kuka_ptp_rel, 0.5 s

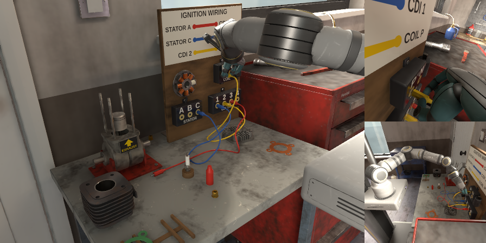R joints -58 76 -85 92 51 43 80, 605 -45 190, 50 0 -87, 0 -100 0, 1, tips 15 29 90, 15 48 92, 6 38 52. Torso joints 586. Base. Camera -74 629 440, 75 -53 -39, -59 -81 -5

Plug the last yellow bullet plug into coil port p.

PTP_REL {A1 -0.76, A2 -0.36, A3 0.10, A4 1.45, A5 0.07, A6 -0.66, A7 -0.49}
GRIP(0.0)
